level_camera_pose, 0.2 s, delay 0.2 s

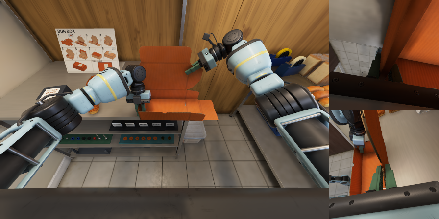R 116 297 498, -79 61 -1, 1 2 100, 8. L -124 460 355, 2 93 -37, 100 -2 -1, 18. Base. Head 0 50. Camera 1315, 0 77 64, 100 0 0
R529574375421561499501502600008 L469615339502593463600498499018 B500500500 E500500

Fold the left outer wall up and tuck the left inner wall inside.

R529574374420560498500503600060 L469615339500593463600500500008 E501500
